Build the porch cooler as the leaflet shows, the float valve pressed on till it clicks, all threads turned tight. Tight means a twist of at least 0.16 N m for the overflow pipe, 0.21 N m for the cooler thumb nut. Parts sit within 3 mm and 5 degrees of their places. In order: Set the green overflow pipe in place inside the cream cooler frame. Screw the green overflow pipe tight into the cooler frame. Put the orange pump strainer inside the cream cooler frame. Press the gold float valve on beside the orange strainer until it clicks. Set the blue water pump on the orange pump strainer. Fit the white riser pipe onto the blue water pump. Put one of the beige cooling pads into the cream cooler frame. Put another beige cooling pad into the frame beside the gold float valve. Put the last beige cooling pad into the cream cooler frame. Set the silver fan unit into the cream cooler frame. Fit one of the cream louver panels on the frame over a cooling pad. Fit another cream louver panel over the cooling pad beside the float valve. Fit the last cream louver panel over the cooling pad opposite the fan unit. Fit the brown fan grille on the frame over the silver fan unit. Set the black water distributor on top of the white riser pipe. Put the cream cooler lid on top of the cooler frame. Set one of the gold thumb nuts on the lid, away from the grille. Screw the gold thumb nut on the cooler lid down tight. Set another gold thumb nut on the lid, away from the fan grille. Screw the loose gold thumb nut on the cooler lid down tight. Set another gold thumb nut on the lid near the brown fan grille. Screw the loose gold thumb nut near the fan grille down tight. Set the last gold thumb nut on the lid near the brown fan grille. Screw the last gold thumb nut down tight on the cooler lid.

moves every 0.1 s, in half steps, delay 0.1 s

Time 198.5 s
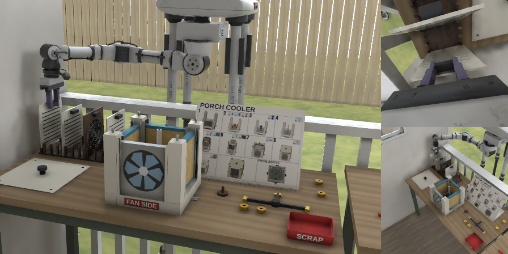C517 R358619699500600501473501404039e422569763

R502360496500502500500
R506362492500508500500
R518376480500520500500
R534394463500534500500
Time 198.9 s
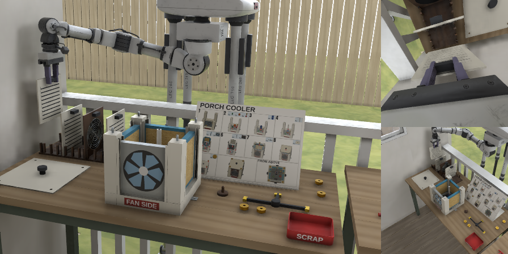C517 R359592698501600500469500405039e423556759

R549422445500550500500
R559444432500564500500
R565466428500570500500
R568478425500572500500
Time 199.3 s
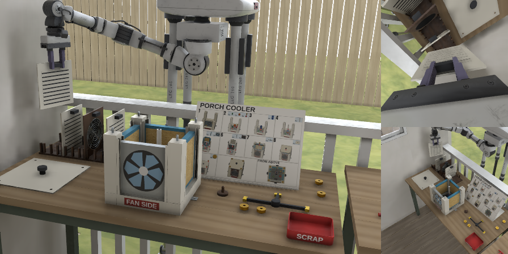C517 R369577686501600500436501423039e425546753

R568484425500574500500e501490472
R567484423500574500500
R567486423500574500500
R569484424500572500500
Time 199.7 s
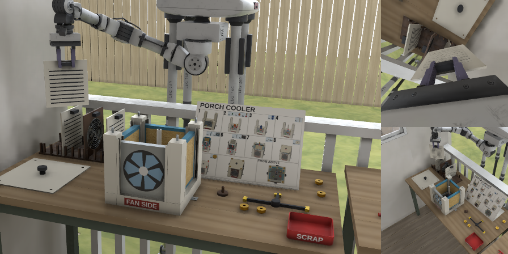C517 R383574671501600500406501465039e425543747

R568484425500574500500
R568484425500574500500
R569486424500574500500
R567484423500574500500
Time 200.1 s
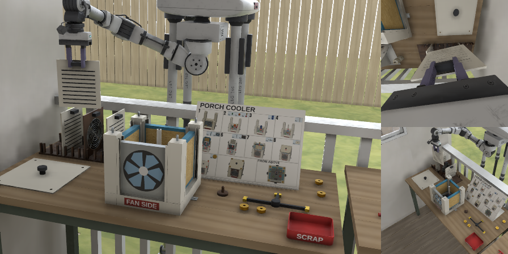C517 R395571657501600500400501509039e427539738

R567484423500574500500
R567484425500574500500
R568484425500572500500
R568484425500572500500
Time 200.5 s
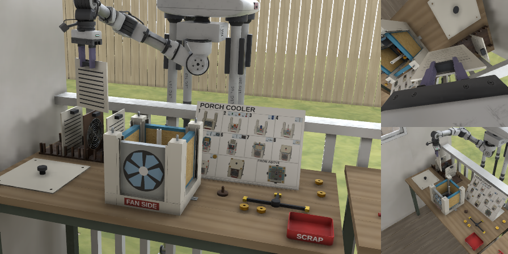C517 R409568641501600500418500558039e431534726

R569482424500574500500
R569484424500574500500
R568484425500574500500
R566484426500572500500
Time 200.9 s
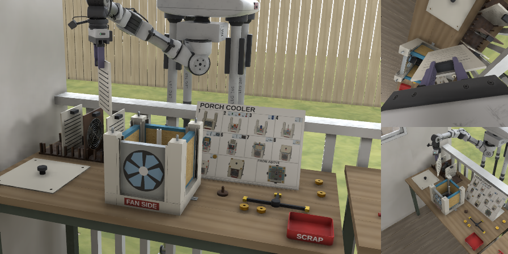C517 R425564624501600500463500593039e438530712

R561484431500566500500
R556488438500560500500
R547490449500550500500
R538494458500542500500
